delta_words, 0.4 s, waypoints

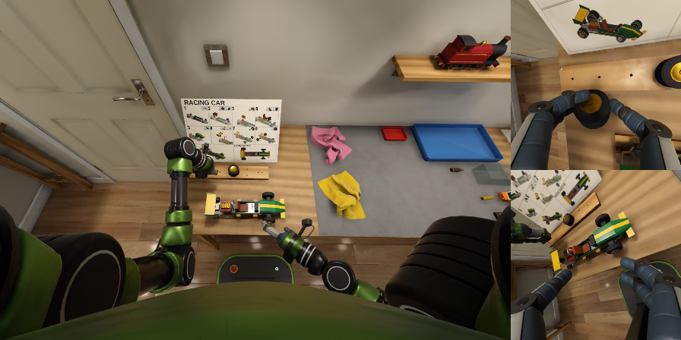R 67 693 146, -34 76 55, 81 53 -23, 69, tips 0 -44 145, 12 43 146, -12 42 146. L -226 788 412, -23 94 24, 95 27 -16, 34, tips 0 26 144, 12 -16 144, -12 -35 147. Base. Head 0 62. Camera 1684, 0 88 47, 100 0 0

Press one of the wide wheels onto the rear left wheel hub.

R right 0 open 1t500500500i500500500m500500500 L right 37 down 31 near 20 tipnear 23 ccw 11 tipleft 15 close 15t500488496i500497501m500521495 B500500500
